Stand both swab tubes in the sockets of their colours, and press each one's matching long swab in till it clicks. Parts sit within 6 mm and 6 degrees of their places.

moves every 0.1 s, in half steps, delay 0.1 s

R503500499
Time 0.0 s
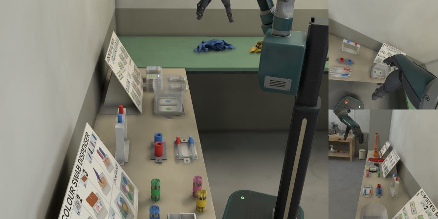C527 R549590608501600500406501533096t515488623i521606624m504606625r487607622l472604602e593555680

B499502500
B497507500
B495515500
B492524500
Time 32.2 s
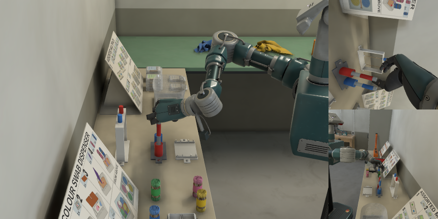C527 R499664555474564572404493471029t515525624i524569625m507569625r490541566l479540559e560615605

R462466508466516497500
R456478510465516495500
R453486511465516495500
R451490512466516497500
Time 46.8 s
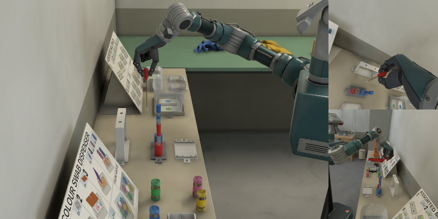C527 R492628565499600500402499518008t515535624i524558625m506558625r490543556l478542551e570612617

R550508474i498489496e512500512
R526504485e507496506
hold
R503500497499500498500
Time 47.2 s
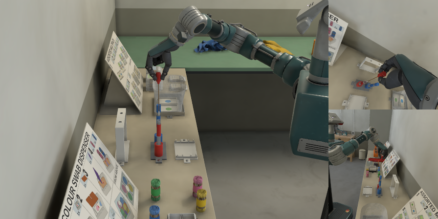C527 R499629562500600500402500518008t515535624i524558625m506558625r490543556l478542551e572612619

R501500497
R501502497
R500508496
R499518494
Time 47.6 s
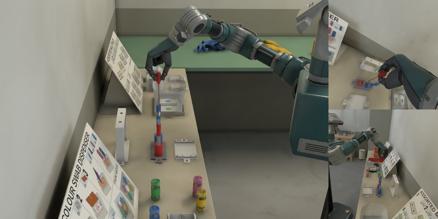C527 R499630562500600499402501518008t515535624i524558625m506558625r490543556l478542551e572612619

R500526496
R501530497
R503520497
R503508497
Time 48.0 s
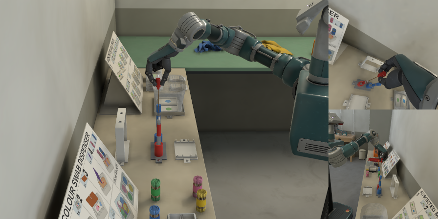C527 R498635562500600499402501518008t515535624i524558625m506558625r490543556l478542551e572615619

hold
hold
R502522499
R503548501498500501500
R503576501
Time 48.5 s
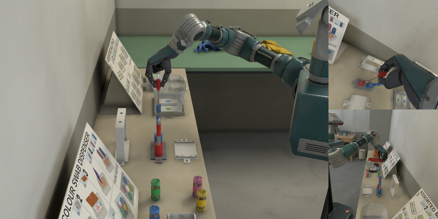C527 R499638562501600499402501518008t515535624i524558625m506558625r490543556l478542551e572618621

R503590503496500502500e516546522
R503590501e514546518
R504578500499500503500
R504560498499500503500
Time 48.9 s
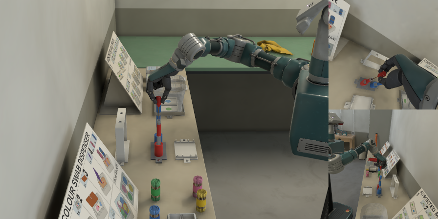C527 R499656563500600497402500518008t515535624i524558625m506558625r490543556l478542551e575627624

R502546499498500501500
R502534499
R502530499
R501528497
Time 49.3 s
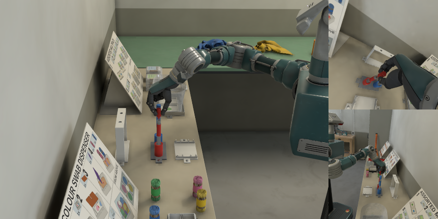C527 R499665563499600496402500518008t515535624i524558625m506558625r490543556l478542551e576632625

R501526497
R501514497
hold
R501502497
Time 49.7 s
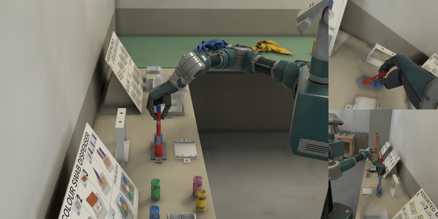C527 R499668563498600496402499518008t515535624i524558625m506558625r490543556l478542551e576634625

R501494497
R501488497
R503482497
R503484497
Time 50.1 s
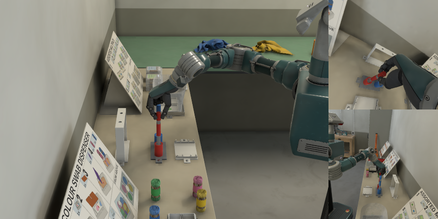C527 R499667563499600496402500518008t515535624i524558626m506558625r490543556l478542551e576633625

hold
hold
hold
R501508497
R501516497t502512496i498491497m500495498
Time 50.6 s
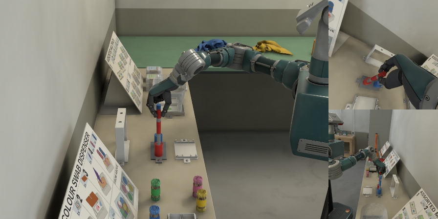C527 R499665563499600496402500518008t515535624i524558626m506558625r490543556l478542551e576633625

R502518499t501504499i499497499m500498499
R502510499t500499500i500501500m500501500
Rt500499500m500502500
Rt500499500i500502500m500502500
